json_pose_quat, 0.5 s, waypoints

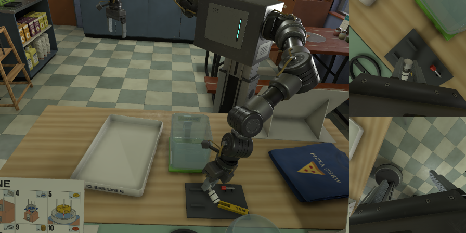R 394 -491 343, 0 0 -100, 0 -100 0, 110. L 658 372 81, 15 -24 -96, -97 17 -19, 22. Base. Camera 1200 667 781, -62 -54 -57, -69 72 6
{"right": {"position": [0.394, -0.491, 0.343], "rotation": [0.000, -1.000, 0.000, 0.000], "gripper": 0.110}, "left": {"position": [0.658, 0.372, 0.081], "rotation": [0.019, 0.628, -0.765, 0.140], "gripper": 0.022}, "base": [0.000, 0.000, 0.000]}

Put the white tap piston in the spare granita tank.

{"right": {"position": [0.394, -0.492, 0.342]}, "left": {"position": [0.656, 0.378, 0.096], "rotation": [0.129, 0.702, -0.600, 0.361], "gripper": 0.013}}
